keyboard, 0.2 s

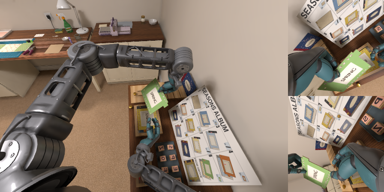R 43 560 237, -6 -23 97, 72 67 20, 21, tips 15 29 125, 24 65 125, 6 65 125, -10 41 66. L 90 470 365, -67 74 10, -74 -65 -19, 0, tips 15 -40 123, 22 -51 125, 7 -50 125, -10 -42 56. Base. Head 48 55. Camera 685, 0 82 58, 100 0 0

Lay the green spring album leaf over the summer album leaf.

L> ring -1 -1 -1
